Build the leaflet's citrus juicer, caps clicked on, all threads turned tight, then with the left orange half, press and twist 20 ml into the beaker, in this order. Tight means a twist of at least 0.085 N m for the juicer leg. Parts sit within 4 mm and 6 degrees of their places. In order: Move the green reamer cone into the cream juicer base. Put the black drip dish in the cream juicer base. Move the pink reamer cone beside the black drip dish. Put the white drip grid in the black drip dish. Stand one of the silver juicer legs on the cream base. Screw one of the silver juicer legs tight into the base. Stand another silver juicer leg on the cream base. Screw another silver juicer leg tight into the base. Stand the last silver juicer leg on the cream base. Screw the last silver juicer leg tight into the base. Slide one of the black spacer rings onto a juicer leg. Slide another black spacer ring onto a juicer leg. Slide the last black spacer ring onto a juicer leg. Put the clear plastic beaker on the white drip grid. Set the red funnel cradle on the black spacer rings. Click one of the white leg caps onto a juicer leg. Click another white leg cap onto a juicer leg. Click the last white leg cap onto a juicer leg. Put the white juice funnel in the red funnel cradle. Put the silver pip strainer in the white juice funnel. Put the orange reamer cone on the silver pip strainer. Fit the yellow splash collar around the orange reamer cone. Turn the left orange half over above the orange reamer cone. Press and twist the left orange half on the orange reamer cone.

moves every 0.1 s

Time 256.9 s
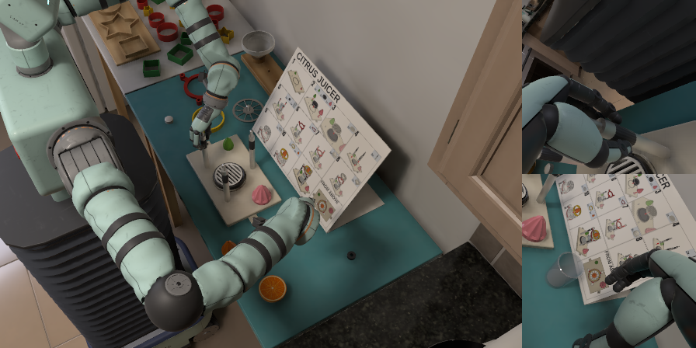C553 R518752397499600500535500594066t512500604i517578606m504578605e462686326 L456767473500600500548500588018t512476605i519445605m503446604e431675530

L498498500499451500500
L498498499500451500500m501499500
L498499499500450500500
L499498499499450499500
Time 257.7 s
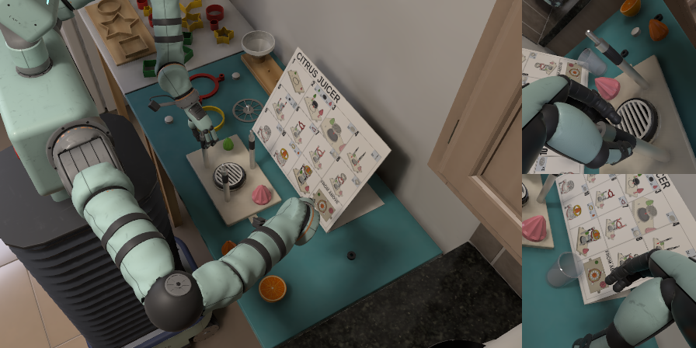C553 R518752397499600500535500594066t512500604i517578606m504578605e462687326 L456767472499600499416500554020t512477605i518445605m504444605e430662526

L499499501501451499500t500494500i500505500m500504500e509521493
L498499500501451500500m500504500e508533497
L498499501501451500500t500500499i500504500m500504500e509535492
L498499501502455500500t501492498i499503499m500501500
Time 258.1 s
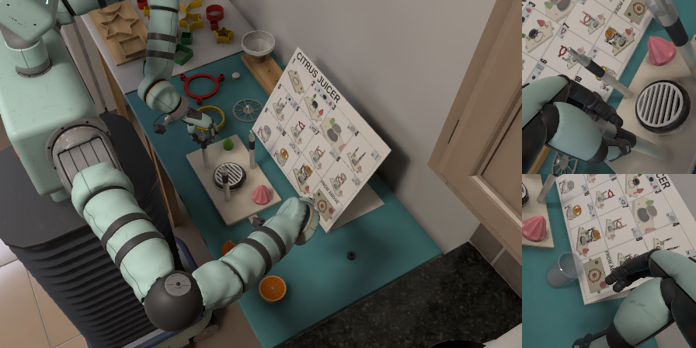C553 R517752397499600500535500594066t512500604i517578606m504578605e462687326 L456767472500600498402499482013t512474605i518449605m504448605e434673524

L498499499502472500500t503484495i499508497m500502499
Lt503477491i499513494m500504497
Lt504480492
L499498501500500500500t504480492m500505498
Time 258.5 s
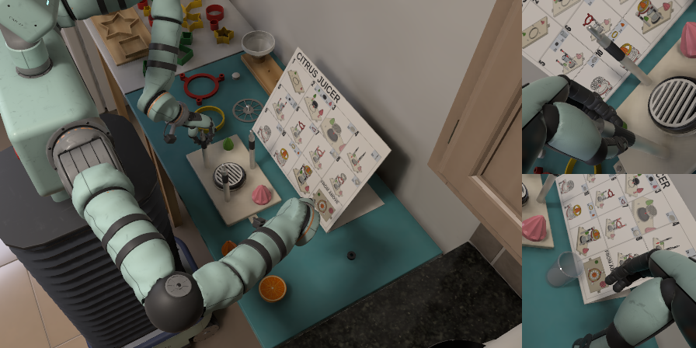C553 R518752397499600500535500594066t512500604i517578606m504578605e462687326 L456767472500600500409500458008t511471604i518450605m504449604e436675519

Lt504482493i499512495m500504498
Lt503486495i499510496m500503499
L499498500500504499500t504483493i499511495
L499499500500523499500t504481492i499512495m500504498
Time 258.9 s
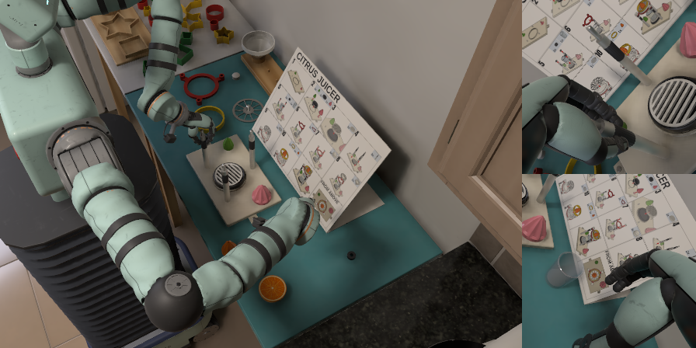C553 R518752397499600500535500594066t512500604i517578606m504578605e462687326 L456767472500600500408500460009t511471604i518450605m504450604e436676520

L499499501500543500500e486494530
L499498501500553500500t505480492i499512495
L499498500500556500500i499513495e483482526
L499498500499556500500t504479491
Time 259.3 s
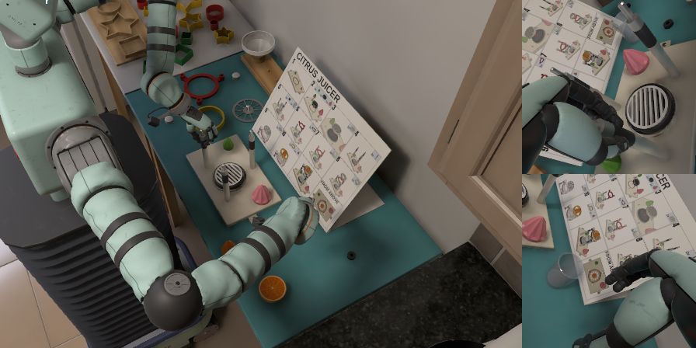C553 R517752398499600500535500594066t512500604i517578606m504578605e462687326 L456767472500600500405500531008t511471604i519451604m503450604e429671532

L499498500499555500500e491482510
L499498500499555500500
L500498500500556500500t504480492i498510496
L500498500500556500500
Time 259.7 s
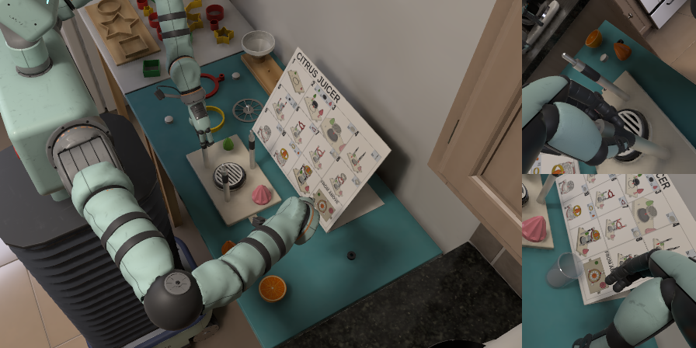C553 R517752398499600500535500594066t512500604i517578606m504578605e462687326 L455767472500600500459500591008t512471604i519452604m503450604e427665534

L499498500500555500500
L499498500500555500500t502482493i499510496m500502499
L499498500500555500500i499509496
L499498500500555500500t501483494
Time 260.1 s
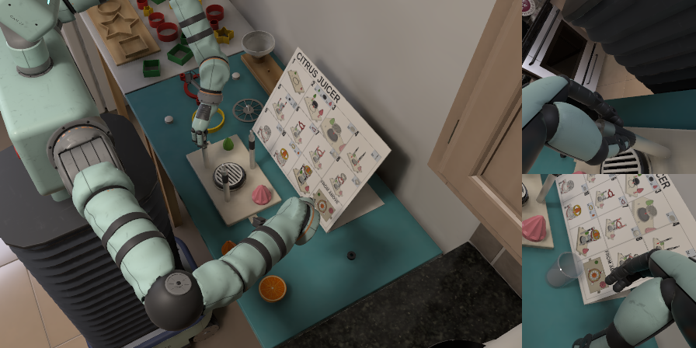C553 R518752397499600500535500594066t512500604i517578606m504578605e462687326 L456767473500600500540500592008t513471604i519451605m503450604e432669527

L499498500500555500500t501484494
L499498499500555500500t501484494i499510496m501502499e515514464
L499498499501555500500
L498498499501555500500t501483493i498512495m501503499e510505460
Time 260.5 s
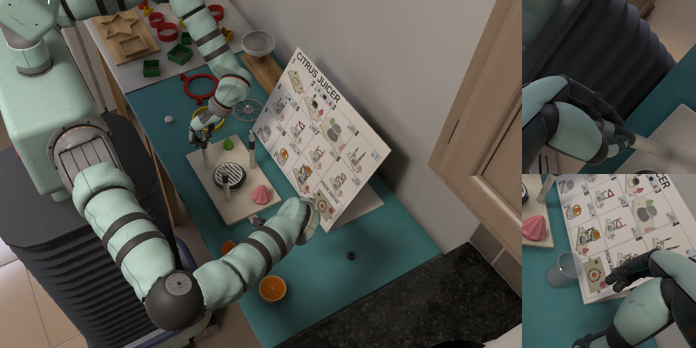C553 R518752397499600500535500594066t512500604i517578606m504578605e462686326 L456767473500600499595500533008t513471604i519451605m503449604e438674511

L498498499501551500500t501487495i499509496m500503499e507505467
L498498499500533500500t500495499i500503499m500501500
L498498499500510500500t500501500i501500500m500499500
L497498500500483500500t500501500i500499500
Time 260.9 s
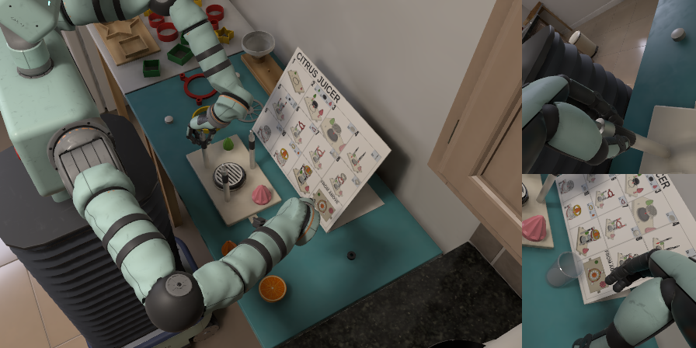C553 R518752397499600500535500594066t512500604i517578606m504578605e462686326 L456767473500600499599500485010t513472604i519450605m503449604e440674503

L497499500500462500500t500501500i500498500m500498500
L498499501500453500500t500501500i500498500m500497500
L498499501500451500500t500501500i500498500m500498500
L498498500500450500500t500501499m500500499
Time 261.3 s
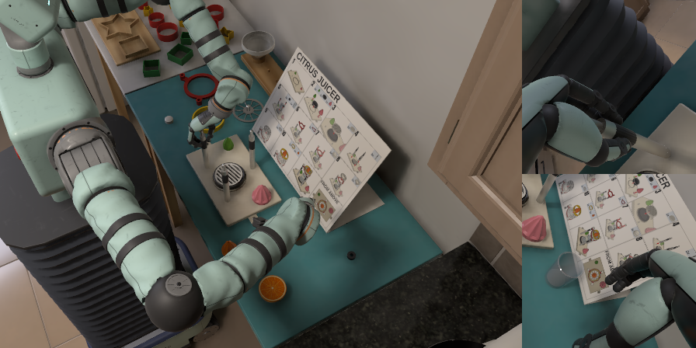C553 R518752397499600500535500594066t512500604i517578606m504578605e462686326 L456767473500600500588499548015t513474604i519447605m503446604e436677518

L498498500499450500500m500501500
L497499500499451500500t500502500m500500501
L498499500499451500500i500499500m500499501
L498498500499451500500i499499500
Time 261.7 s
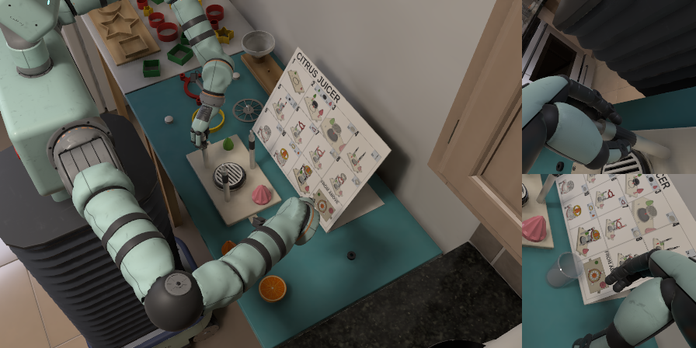C553 R518752397499600500535500594066t512500604i517578606m504578605e462686326 L456767472500600501532499595017t513476604i519446605m503447604e429675533

L498498500499450500500m500499500
L498498499499450500500i499499500m500499500
L499498499499451500500t500501500
L499498499500451499500m500499500
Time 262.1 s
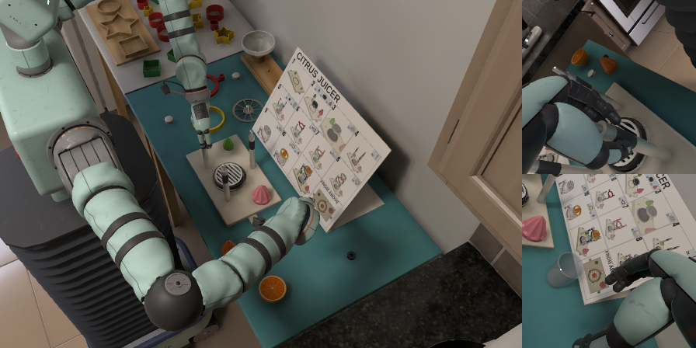C553 R518752397499600500535500594066t512500604i517578606m504578605e462687326 L456767472499600499458500591019t513477604i518445605m504445605e427665533

L499499500501450499500
L499499502501450500500
L498499502501451500500t500498500i500501500m500502500
L498499501501451499500t500496500i500503500m500504500e508524497
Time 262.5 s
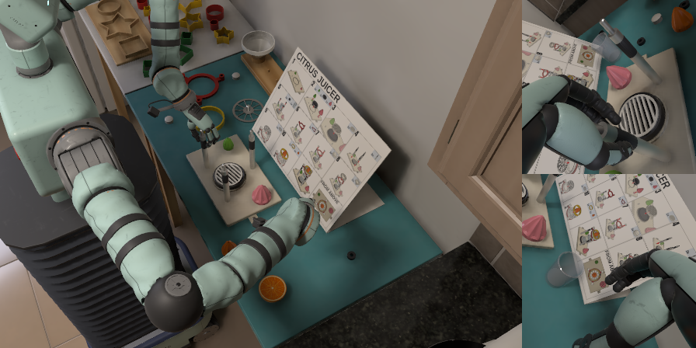C553 R518752397499600500535500594066t512500604i517578606m504578605e462687326 L456767472499600499407500537019t513477604i518445605m504445605e432662523

L498500501501451499500m500504501e506539506
L498500502501451500500t500501500i500504500m500504500
L498499501501454500500t501500500i500500501m500499500
L498499499502472500500t501492498i500503499m500501499
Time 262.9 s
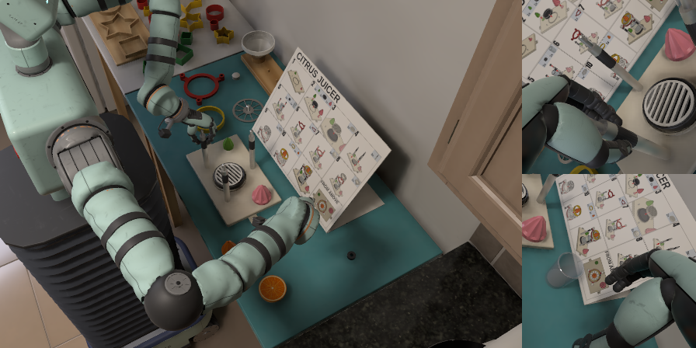C553 R517752398499600500535500594066t512500604i517578606m504578605e462687326 L456767473500600498406499466015t512476604i518448605m504449605e435674521

L498499498502491500500t502480494i499510496m500505498
Lt503472488i499517492m500509496
Lt503476490i499515494
Lt503476489i499516493m501509496
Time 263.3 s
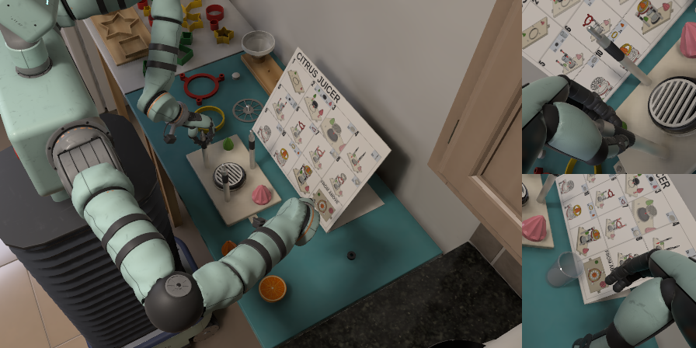C553 R518752397499600500535500594066t512500604i517578606m504578605e462687326 L456767472500600500409500458008t513470603i517450604m503450604e436675518

Lt503475488m501509496
L499499501500503500500i500517493
L499499501500523500500t502476489i502516493
L498499502499544500500t502478490i503515494m501508497
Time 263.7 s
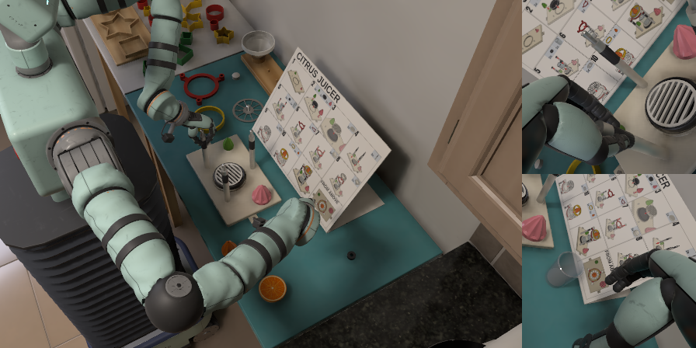C553 R518752397499600500535500594066t512500604i517578606m504578605e462687326 L456767472500600500404500472008t513470604i515450604m503451604e435675522

L498499502499553500500t501479491i502514494m501507497e482489534
L499499501500555499500t500481492i499511496
L499498500500556499500t500483493i498509496m500506497e486481517
L500498500500555500500t500484494i499509497
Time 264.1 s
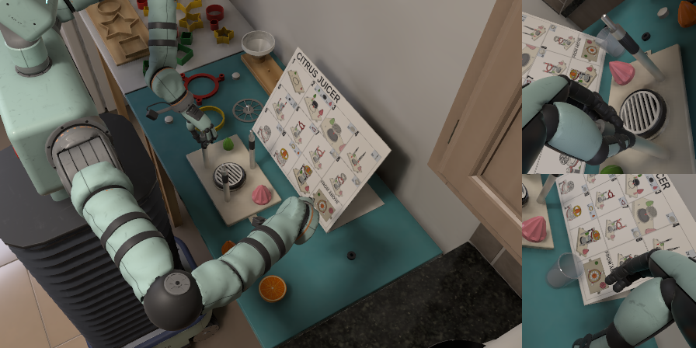C553 R517752398499600500535500594066t512500604i517578606m504578605e462687326 L455767472500600500413500550008t514471604i518451604m503451604e428669533

L500498501500555500500t500484494i499508497m501505498
L500498501499556500500
L499499501499556500500
L499499501500555500500t499484494i500507497
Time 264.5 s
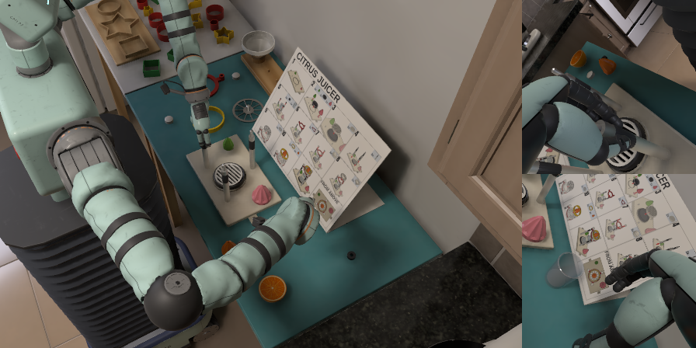C553 R517752398499600500535500594066t512500604i517578606m504578605e462687326 L455767472500600499479501598008t514472604i517451604m504451604e428666533

L500499501500555500500e512513484
L500499500500555500500
L499499500501555500500t499482493i499509497
L499498500501555500500t499481492i499510496m500506497
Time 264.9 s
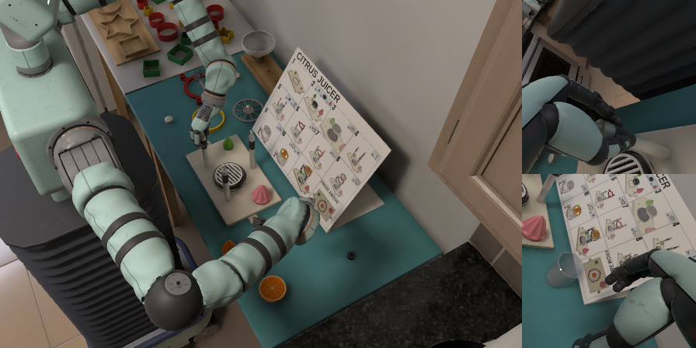C553 R518752397499600500535500594066t512500604i517578606m504578605e462687326 L456767473500600500558500582008t514471604i518451604m504450605e434671524

L499498500500555500500e515513464
L499499499500555500500m500507497
L499499499500556500500
L499498499500552500500t500486495i499507497m500505498e507503465
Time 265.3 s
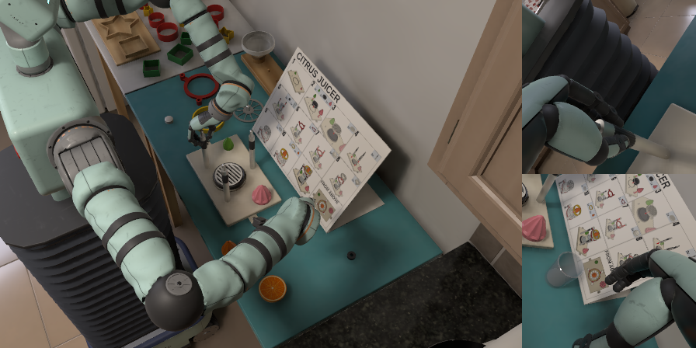C553 R518752397499600500535500594066t512500604i517578606m504578605e462686326 L456767473500600499599500513008t513471603i518451604m503450605e439674507

L498498499501533500500t500495498i500502499m500502499
L498498499501510499500t500501500i500499500m500499500
L498498500500483499500t499501500i500499500m500498500
L497499500500462500500t499502500i500499500m500498500
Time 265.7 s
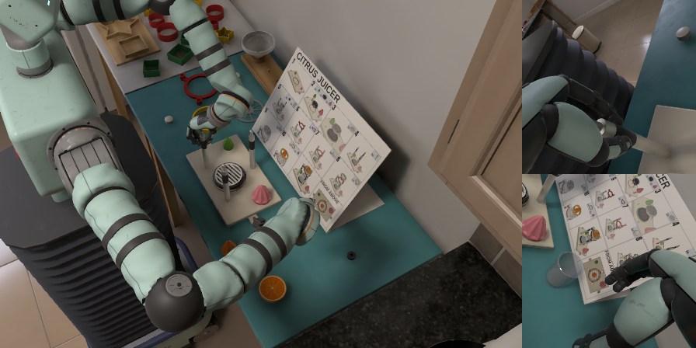C553 R518752397499600500535500594066t512500604i517578606m504578605e462686326 L456767473500600500600500496011t514473604i519449605m503449605e439675506

L497499500500453500500t499502500i500498500m500497500
L498499500500451500500
L498498500499451500500
L498498501499451500500
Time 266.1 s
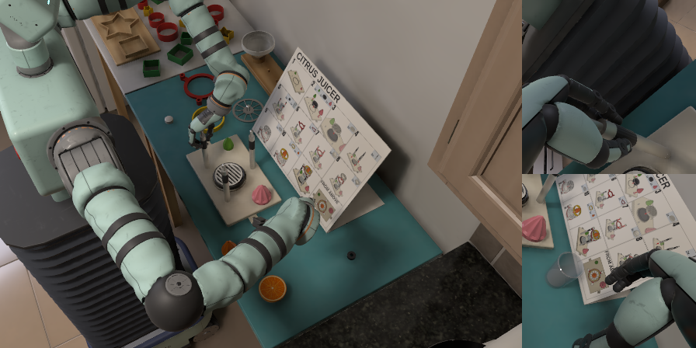C553 R518752397499600500535500594066t512500604i517578606m504578605e462686326 L456767473500600501577499563016t513475604i519447605m503446605e435676522

L498498500499450500500
L498499500499450500500
L498499500499451500500
L499498500499451500500
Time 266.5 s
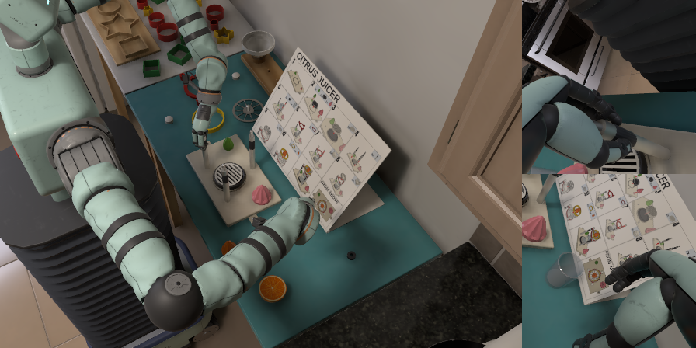C553 R518752397499600500535500594066t512500604i517578606m504578605e462687326 L456767472499600500513500599016t513475604i519447605m503446605e428673535

L499498499500451500500
L498498499500451500500
L499498499500451499500
L499499500500451499500
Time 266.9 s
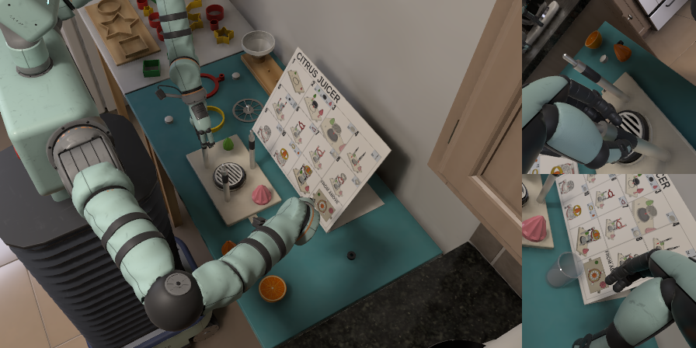C553 R518752397499600500535500594066t512500604i517578606m504578605e462687326 L456767472499600499442500581017t513476604i519447605m503446605e429662530

L499499501501450499500
L499499501501450499500t500501500i499501500m500502500
L499499501501451499500i499503500m500504500e509522494
L498499501501451500500m500504500e506535504
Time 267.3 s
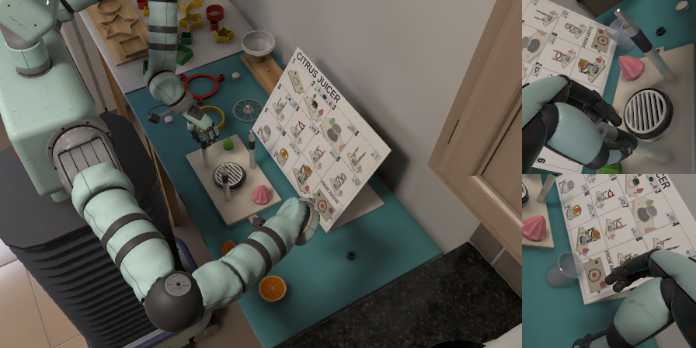C553 R518752397499600500535500594066t512500604i517578606m504578605e462687326 L456767472500600498402500519017t512477604i518448605m503448605e432665524

L498499501501451500500t500499500i500499500m500499500e508536497
L498499501502455500500t501490498i500503499m500501499
L497500500502472500500t500498500i500500501m500501500
L498499499501494500500m500500501
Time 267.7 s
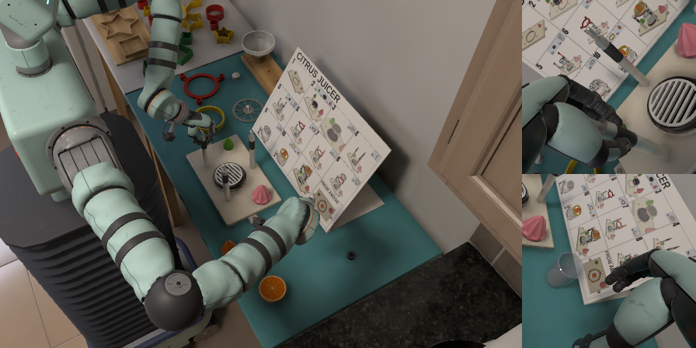C553 R518752397499600500535500594066t512500604i517578606m504578605e462687326 L456767472500600499409499459012t513474604i518449605m503449604e436675520

L499499499500520500500t501490497i499506498m500502499
L498499500500540500500t503479492i499513494m501506497e487496529
L498499502500549499500t502479492e484489530
L498498502500551499500t501479491i500512494m501507497
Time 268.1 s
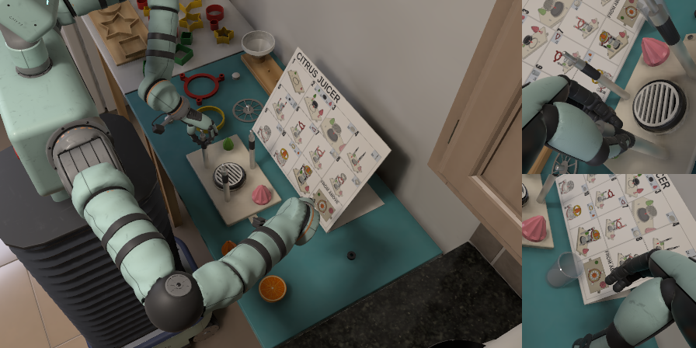C553 R517752397499600500535500594066t512500604i517578606m504578605e462687326 L456767472499600500400499506007t516471603i517451604m504450604e431674529

L499498501500551499500t500477489i500514493m500508496e486481519
L499498500499552500500t498477488i499516492
L499497501500552500500t497476488i498516493m501510496
L500497502500551499500t496478489i498514494m501510496
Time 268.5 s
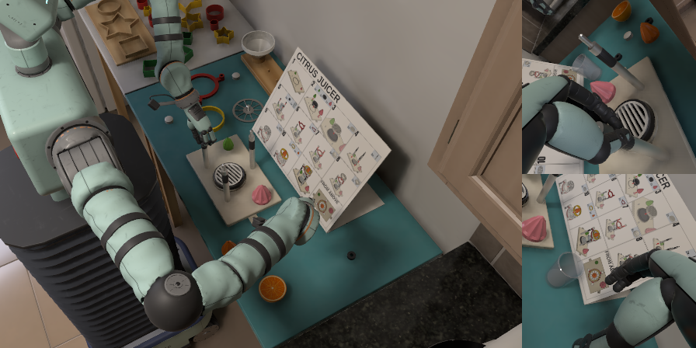C553 R517752397499600500535500594066t512500604i517578606m504578605e462687326 L455767472500600500433500574002t519467602i516453603m503451604e427667534

L500497502499551500500t498478490m501508497
L500498504500551500500t496484492i502512495
L501498505500551500500t495490496i503511496e507508490
L501498504501551500500t494495498i503509497m500505498e511514486
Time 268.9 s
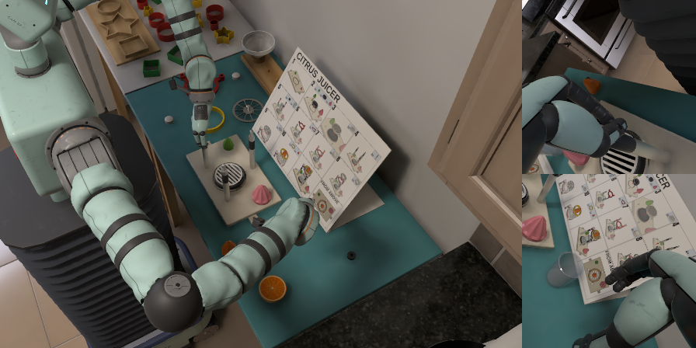C553 R517752397499600500535500594066t512500604i517578606m504578605e462687326 L455767472500600499503501600000t522458599i515455603m504454604e429668532

L502498504501551500500t493499500i502507498m500504499e514511478
L502498503501551500500t492501501i500506498m500503499
L502498502501551500500t491504503i500504499m501502500
L502498501500547500500t491506503i500502500m501501500
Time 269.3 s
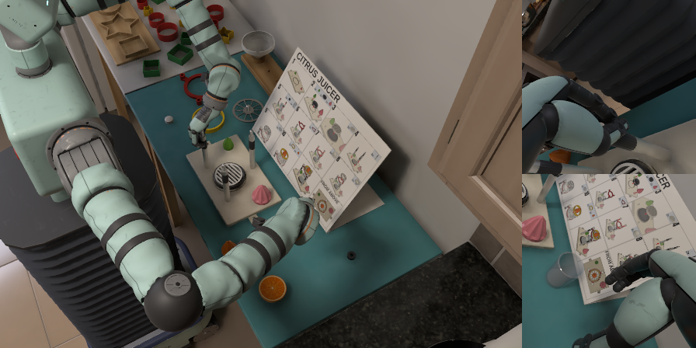C553 R517752397499600500535500594066t512500604i517578606m504578605e462687326 L455767473500600499571500570000t523459600i518453605m503453605e435672521

L502499501500530500500t491508503i500502500
Lt491508503i500501500m500501500
L501499500t491508503
L501499500501501500500t491508503i500500499m500501500
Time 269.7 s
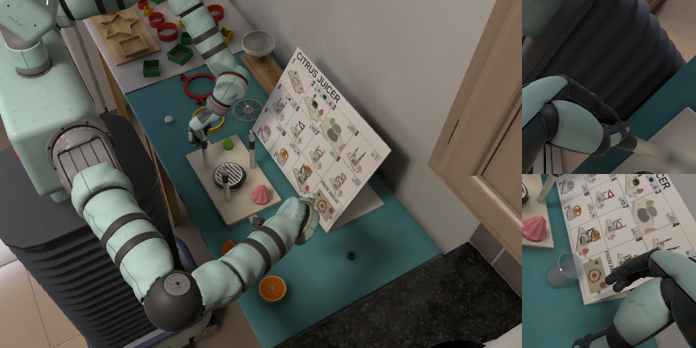C553 R517752397499600500535500594066t512500604i517578606m504578605e462687326 L455767473500600499587501550000t522462602i518453605m503452606e437673516

hold
Lt492507502
Lm500501499
Lt493509502i500497501m500498500
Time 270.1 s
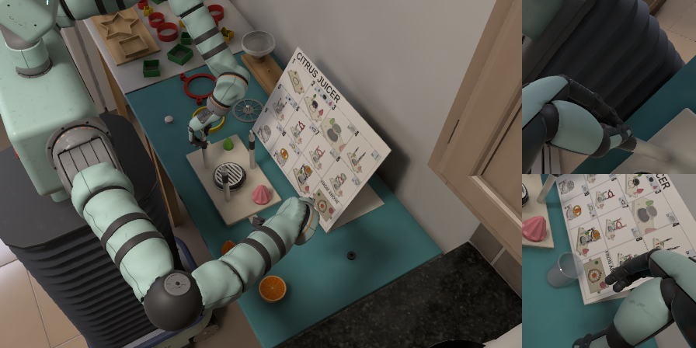C553 R517752397499600500535500594066t512500604i517578606m504578605e462687326 L455767473499600500587501549001t521465603i518452605m503451606e437673515

L501499499500498499500t492512502i500493501m500494500
L501499499500479499500t492514502i500490501m500491500
L500499499500458500500t493510500i500492500
L498499501500449500500
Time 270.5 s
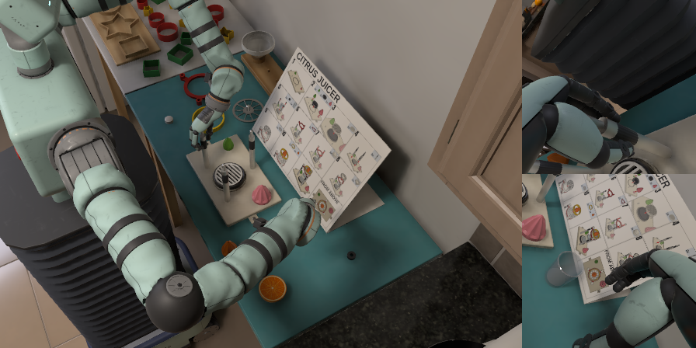C553 R518752397499600500535500594066t512500604i517578606m504578605e462687326 L456767472500600500559500580024t513479605i518442605m503442606e435672522

L497498502499447500500t499502500
L498498501499446500500
L499498500499446500500
L499498499500447500500
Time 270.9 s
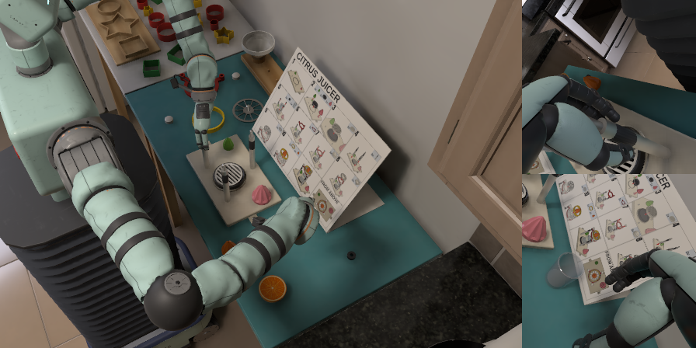C553 R517752398499600500535500594066t512500604i517578606m504578605e462686326 L456767473499600500483500598026t512480605i518441605m503442606e428668533

L499498500500447500500
L499498501500446499500
L498499501500446499500
L498499501500447499500
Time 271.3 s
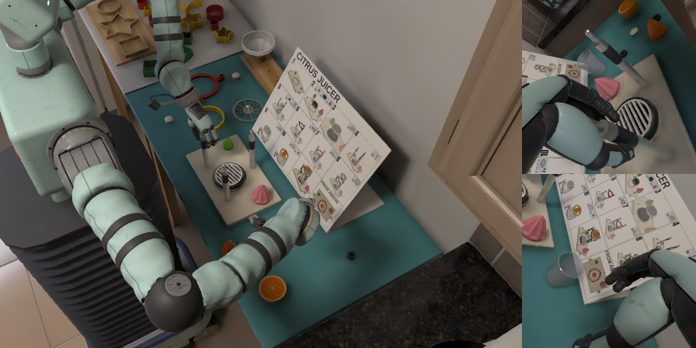C553 R518752397499600500535500594066t512500604i517578606m504578605e462687326 L456767472499600499417500555026t512480605i518441605m503442606e427666533

L497499502500450500500
L498500502495466501500e503516501
L499500501490484502500
L499500501486491502500
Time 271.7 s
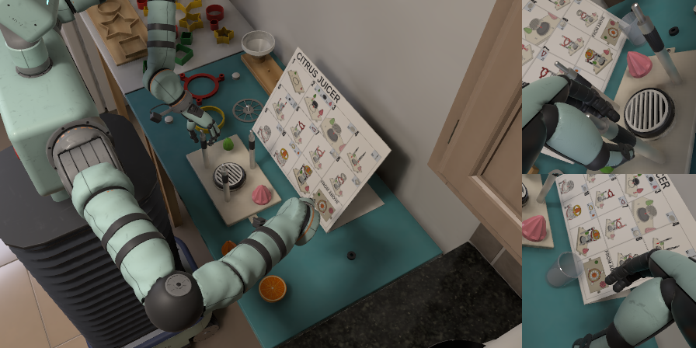C553 R518752397499600500535500594066t512500604i517578606m504578605e462687326 L456767472498599488401500515026t512480605i518441605m503442606e428672534

L499501502484492502500
L499500502484493501500
L498500502484493500500
L498500502483493500500
